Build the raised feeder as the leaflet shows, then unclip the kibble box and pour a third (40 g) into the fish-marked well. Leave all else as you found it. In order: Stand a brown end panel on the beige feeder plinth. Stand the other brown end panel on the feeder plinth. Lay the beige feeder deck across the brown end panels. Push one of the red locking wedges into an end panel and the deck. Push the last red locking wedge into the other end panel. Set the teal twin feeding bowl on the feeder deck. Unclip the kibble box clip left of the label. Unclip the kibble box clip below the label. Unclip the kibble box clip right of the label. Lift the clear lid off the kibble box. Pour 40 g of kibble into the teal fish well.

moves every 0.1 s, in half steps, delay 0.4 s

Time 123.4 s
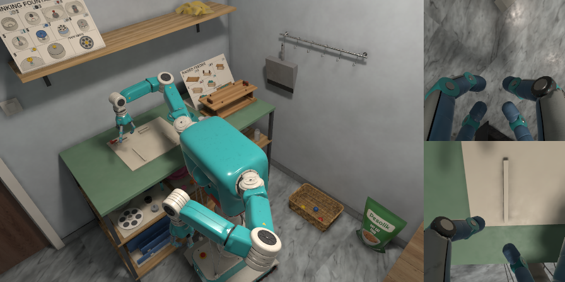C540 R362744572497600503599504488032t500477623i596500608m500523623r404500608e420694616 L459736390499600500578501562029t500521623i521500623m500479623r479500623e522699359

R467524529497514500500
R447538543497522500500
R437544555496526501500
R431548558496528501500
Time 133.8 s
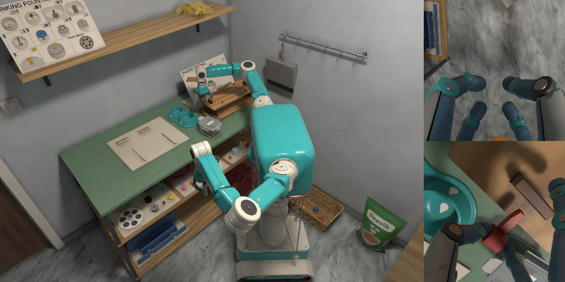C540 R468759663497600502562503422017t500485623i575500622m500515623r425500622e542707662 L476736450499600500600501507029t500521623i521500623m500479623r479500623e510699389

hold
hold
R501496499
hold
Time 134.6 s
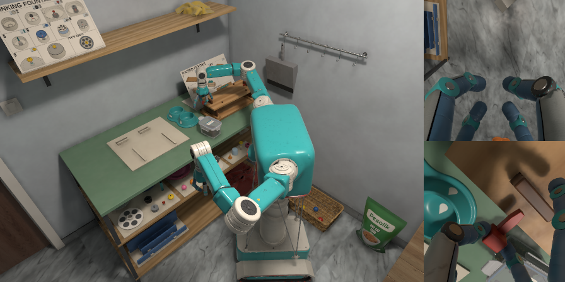C540 R468760663497600502562503422017t500485623i575500622m500515623r425500622e542707662 L476736450499600500600501507029t500521623i521500623m500479623r479500623e510699389

R503500503497500500500
R504502504496500501500
R504504507496500501500
R504506507494498500500
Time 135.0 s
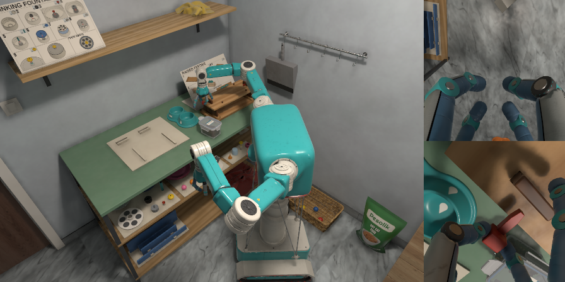C540 R468760663497600502562503422017t500485623i575500622m500515623r425500622e542707662 L476736450499600500600501507029t500521623i521500623m500479623r479500623e510699389

R507506507494498500500
R507506507
R508504506499500501500
R508502506
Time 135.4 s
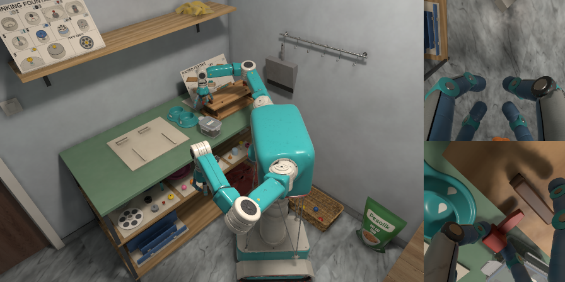C540 R469760663496600500562502422017t500485623i575500622m500515623r425500622e543707662 L476736450499600500600501507029t500521623i521500623m500479623r479500623e510699389

R508498506501500499500
R508498506503500497500
R508498506504500496500
R510500507504500493500
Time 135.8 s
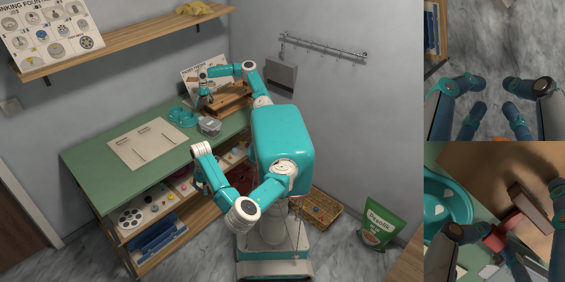C540 R470762665496600497563500422017t500485623i575500622m500515623r425500622e544707662 L476736450499600500600501507029t500521623i521500623m500479623r479500623e510699389

R508500506506500492500
R508498506506500494500
R510498504503500497500
R513498507
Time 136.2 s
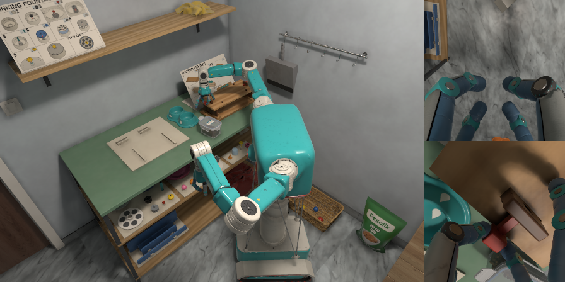C540 R471763666498600498563500422017t500485623i575500622m500515623r425500622e545706662 L476736450499600500600501507029t500521623i521500623m500479623r479500623e510699389

R511498509501500499500
R510498507
R508498506501500499500
R510498507
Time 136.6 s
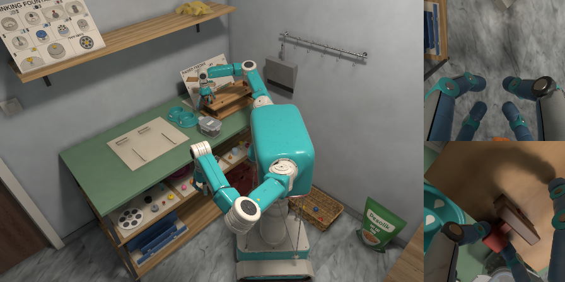C540 R473763667502600502563500422017t500485623i575500622m500515623r425500622e544706662 L476736450499600500600501507029t500521623i521500623m500479623r479500623e510699389

R510498507
R508498506501500499500
R507498504
R506500503
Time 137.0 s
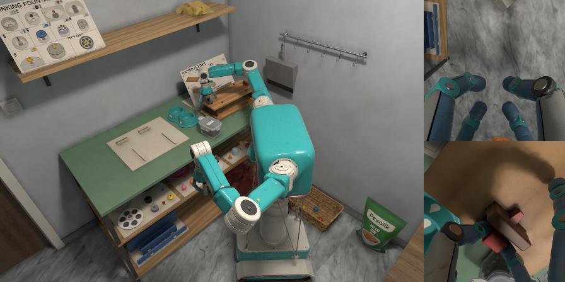C540 R475763669503600503563500422017t500485623i575500622m500515623r425500622e546706662 L476736450499600500600501507029t500521623i521500623m500479623r479500623e510699389

hold
hold
hold
Rt500506497m500491496
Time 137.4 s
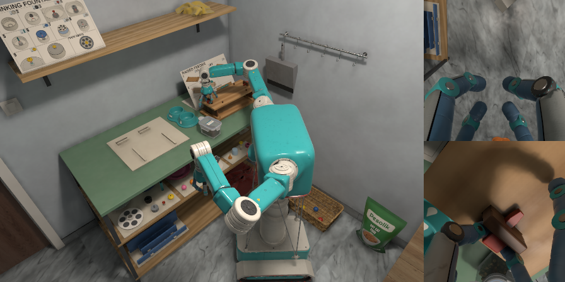C540 R477763670504600503563500422017t500485623i575500622m500515623r425500622e547705662 L476736450499600500600501507029t500521623i521500623m500479623r479500623e510699389

Rt500499500m500499500
Rt500498500m500501500
Rt500497500m500503500
Rt500497500m500504500
Rt500495500i506500497m500506500r494500497
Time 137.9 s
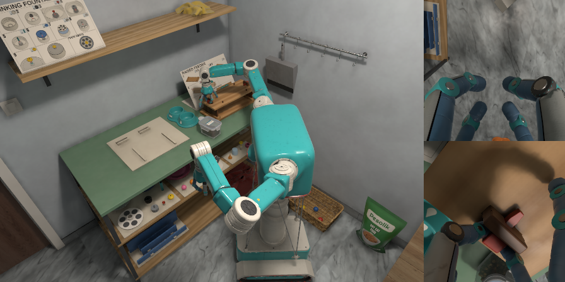C540 R477763670504600503563500422017t500485623i575500622m500516623r425500622e547705662 L476736450499600500600501507029t500521623i521500623m500479623r479500623e510699389

Ri512500494m500506500r488500494
Ri513500492m500506500r484500490
Ri511500493r487500491
Rr492500494
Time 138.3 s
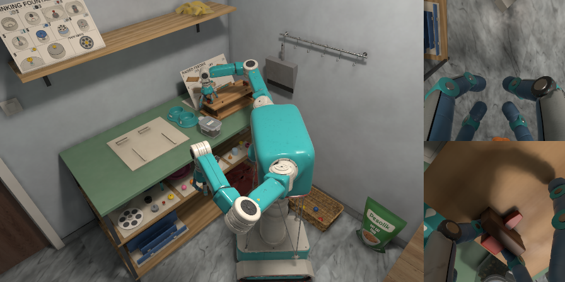C540 R477763670504600503563500422023t500482623i575500622m500518623r425500622e547705662 L476736450499600500600501507029t500521623i521500623m500479623r479500623e510699389

Ri505500496r494500495
Ri507500494m500499501r494500494
Rt500503499m500496499r496500496
Rt500504498i502500498m500495498r499500499
